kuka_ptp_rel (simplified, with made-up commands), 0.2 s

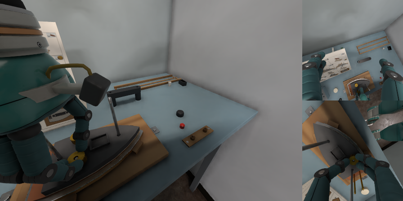R joints 123 16 -105 103 -75 54 114, 305 96 69, 0 0 -100, -98 18 0, 13, tips 0 -15 145, 12 15 146, -12 16 146. L joints 116 69 -68 99 -88 89 -32, 538 182 403, 50 -6 -86, -1 -100 6, 126, tips 0 75 145, 12 -74 147, -12 -74 147. Torso joints 473. Base. Head -8 32. Camera 197 -13 226, 84 -12 -53, -14 -99 0

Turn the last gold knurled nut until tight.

R: PTP_REL {A1 1.78, A2 -0.41, A3 -1.69, A4 0.17, A5 1.58, A6 -2.07, A7 19.61}
R: GRIP(0.0)
L: PTP_REL {A1 0.04, A2 -0.05, A3 -0.01, A4 -0.11, A5 -0.01, A6 0.01, A7 -0.05}
